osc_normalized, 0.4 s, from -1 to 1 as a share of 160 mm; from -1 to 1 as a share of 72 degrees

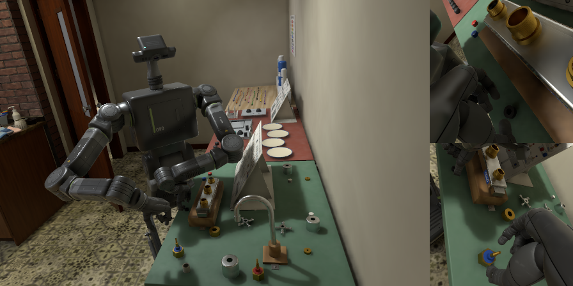R 419 -201 131, 0 0 -100, -23 97 0, 21, tips 15 22 124, 15 73 126, 6 44 74, -10 40 66, -22 39 59. L 201 -29 23, 0 0 -100, 69 -73 0, 19, tips 17 -23 106, 17 -71 108, 6 -43 74, -10 -40 66, -22 -39 60. Base. Camera 1289 -378 747, -84 41 -36, 47 88 -11

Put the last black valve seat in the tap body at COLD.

[0.000, 0.000, 0.000, 0.000, 0.000, 0.000, 0.55, 0.000, 0.000, 0.000, 0.000, 0.000, 0.000, 0.000, 0.000, 0.000, 0.000, 0.000, 0.000, 0.000, 0.000, 0.000, -0.012, 0.001, -0.061, 0.000, 0.000, 0.000, 0.61, 0.000, 0.000, 0.000, 0.000, 0.000, 0.000, 0.000, 0.000, 0.000, 0.000, 0.000, 0.000, 0.000, 0.000, 0.000, 0.000, 0.000, 0.000]
